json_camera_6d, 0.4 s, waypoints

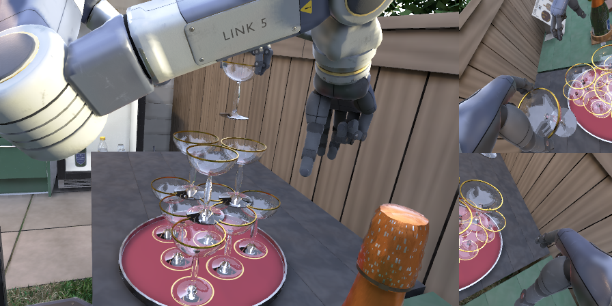R 127 7 456, -13 95 30, 49 -20 85, 96, tips 15 -12 123, 24 106 124, 6 106 125, -10 40 66, -22 39 59. L 26 -202 734, -13 95 30, -82 -27 50, 83, tips 15 1 124, 24 -97 125, 6 -96 125, -10 -42 56, -22 -41 51. Base. Camera 1141, 13 -95 -30
{"right": {"position": [0.127, 0.007, 0.456], "rotation": [-0.863, -0.253, 0.437, 0.488, -0.202, 0.849], "gripper": 0.096, "thumb": [0.015, -0.012, 0.123], "index": [0.024, 0.106, 0.124], "middle": [0.006, 0.106, 0.125], "ring": [-0.010, 0.040, 0.066], "little": [-0.022, 0.039, 0.059]}, "left": {"position": [0.026, -0.202, 0.734], "rotation": [-0.556, 0.183, -0.811, -0.822, -0.269, 0.503], "gripper": 0.083, "thumb": [0.015, 0.001, 0.124], "index": [0.024, -0.097, 0.125], "middle": [0.006, -0.096, 0.125], "ring": [-0.010, -0.042, 0.056], "little": [-0.022, -0.041, 0.051]}, "base": [0.000, 0.000, 0.000]}

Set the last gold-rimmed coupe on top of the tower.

{"right": {"position": [0.127, 0.007, 0.456], "rotation": [-0.863, -0.253, 0.437, 0.488, -0.202, 0.849], "gripper": 0.096, "thumb": [0.015, -0.012, 0.123], "index": [0.024, 0.106, 0.124], "middle": [0.006, 0.106, 0.125], "ring": [-0.010, 0.040, 0.066], "little": [-0.021, 0.039, 0.058]}, "left": {"position": [0.006, -0.174, 0.611], "rotation": [-0.690, 0.135, -0.711, -0.713, -0.293, 0.637], "gripper": 0.068, "thumb": [0.015, -0.014, 0.125], "index": [0.023, -0.089, 0.126], "middle": [0.006, -0.088, 0.125], "ring": [-0.011, -0.042, 0.056], "little": [-0.021, -0.042, 0.052]}, "base": [0.000, 0.000, 0.000]}
